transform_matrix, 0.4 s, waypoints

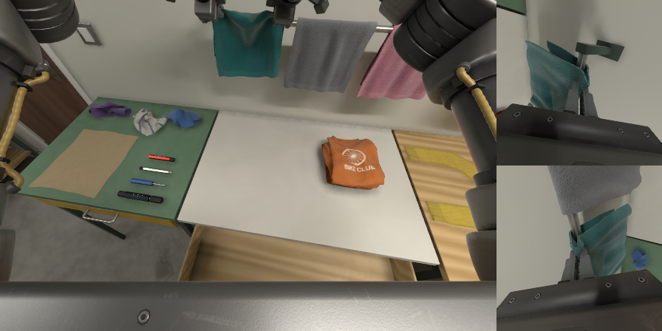R 814 -86 1350, 80 7 -59, -60 10 -80, 5. L 843 85 1351, 78 -19 -60, 59 -10 80, 5. Base. Head 0 54. Camera 126 0 1556, 58 0 -81, 0 -100 0
right matrix: -0.006 -0.597 0.802 0.814 -0.992 0.102 0.069 -0.086 -0.123 -0.795 -0.593 1.350; gripper: 0.005
left matrix: 0.213 0.593 0.776 0.843 0.976 -0.100 -0.192 0.085 -0.036 0.799 -0.601 1.351; gripper: 0.005
base: 0.000 0.000 0.000
head: -0.001 0.950

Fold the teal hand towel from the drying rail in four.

right matrix: -0.005 -0.597 0.802 0.768 -0.992 0.101 0.069 -0.078 -0.122 -0.796 -0.593 1.395; gripper: 0.000
left matrix: 0.216 0.593 0.776 0.798 0.976 -0.100 -0.195 0.092 -0.038 0.799 -0.600 1.396; gripper: 0.000
